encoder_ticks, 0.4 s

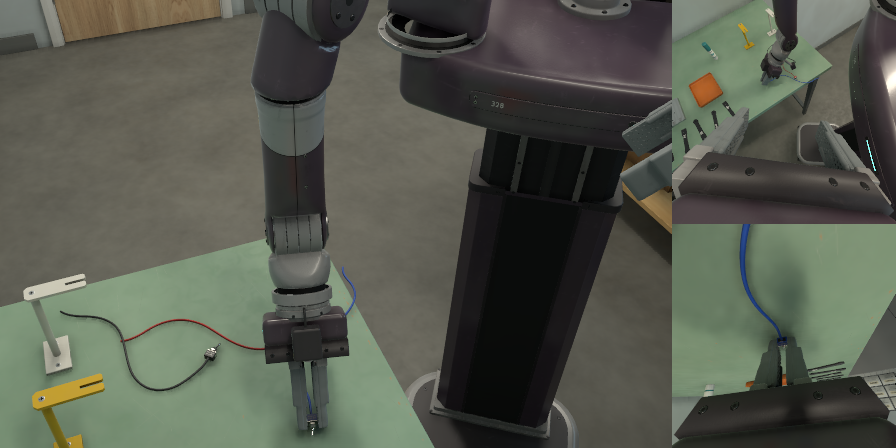R joints 25 36 84 59 -48 -35 1, 410 -245 918, 54 22 -81, -37 93 0, 12. L joints 1 -5 22 142 74 45 12, 274 41 1248, 9 -68 -73, -97 10 -20, 94. Torso joints 929. Camera 864 -91 1638, -72 -20 -66, -26 97 0
2330,2463,3002,2720,1505,1646,2061,12,2061,1990,2300,3667,2894,2557,2189,94,929

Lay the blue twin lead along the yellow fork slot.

2280,2378,3019,2902,1788,1369,1999,0,2061,1969,2343,3644,2893,2557,2190,94,933
